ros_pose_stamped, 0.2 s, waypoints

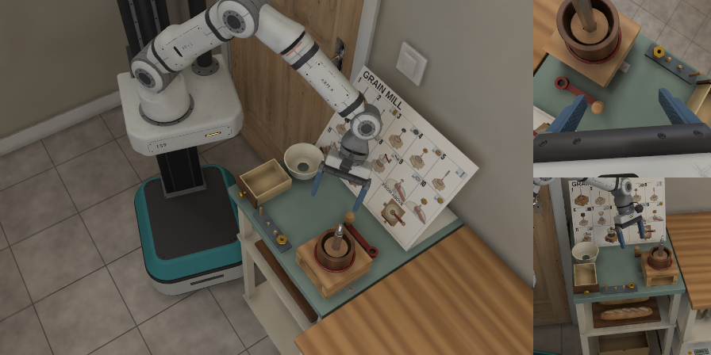R 542 355 132, 28 -34 -90, -60 -79 11, 102. Base. Camera 1183 -17 1224, -56 17 -81, 28 96 0
pose: {position: {x: 0.5419, y: 0.3545, z: 0.1324}, orientation: {x: 0.927, y: -0.298, z: 0.189, w: 0.123}}
gripper: {position: 0.1017}
base: {forward: 0.0000, left: 0.0000, turn_left: 0.000}

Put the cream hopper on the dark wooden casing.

pose: {position: {x: 0.4928, y: 0.3670, z: 0.1171}, orientation: {x: 0.925, y: -0.311, z: 0.157, w: 0.148}}
base: {forward: -0.0001, left: 0.0000, turn_left: 0.000}
